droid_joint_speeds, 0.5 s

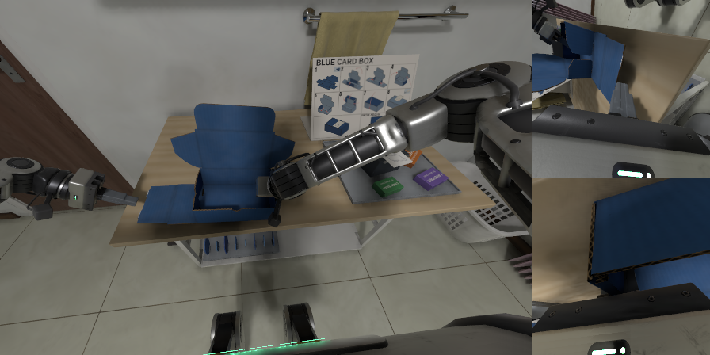R joints 91 23 -124 111 39 -59 114, 456 -56 26, 54 11 -84, -1 99 12, 9. L joints 59 68 -80 70 140 -74 -16, 433 334 56, 1 -79 -62, 0 62 -79, 0. Torso joints 364. Base. Head -6 49. Camera 117 -8 475, 66 -6 -75, -10 -100 0

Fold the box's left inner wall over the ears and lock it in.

[0.05, -0.13, -0.03, -0.05, 0.13, -0.11, -0.06, 1.00, 0.05, -0.01, -0.04, 0.32, -0.05, 0.24, 0.23, 0.73, -0.003, 0.000, 0.000, 0.000, 0.00, 0.00]
